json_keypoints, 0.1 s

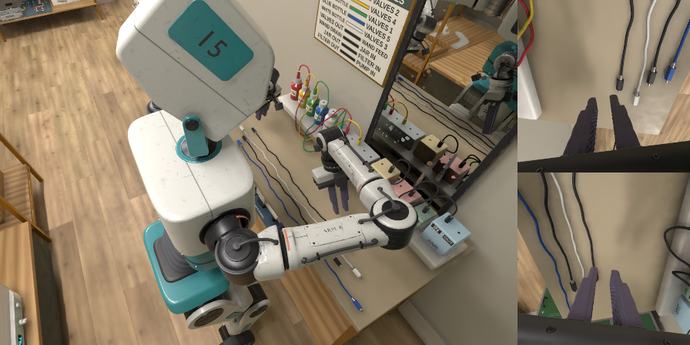R 442 -141 113, 8 -37 -93, 96 -21 17, 20. L 442 391 101, 8 36 -93, -97 -20 -16, 20. Base. Camera -33 -473 942, 29 55 -78, 88 -48 -1
{"right": {"points": [431.7, -96.6, 223.7, 422.3, -136.4, 109.1, 461.2, -144.9, 116.0]}, "left": {"points": [432.1, 348.4, 212.8, 422.6, 387.3, 97.8, 461.7, 395.3, 104.5]}, "base": [0.0, 0.0, 0.000]}

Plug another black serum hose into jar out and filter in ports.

{"right": {"points": [429.6, -119.6, 198.1, 414.2, -173.2, 89.9, 454.1, -177.9, 94.1]}, "left": {"points": [424.6, 333.9, 185.3, 409.7, 386.5, 76.6, 449.7, 390.8, 80.7]}}
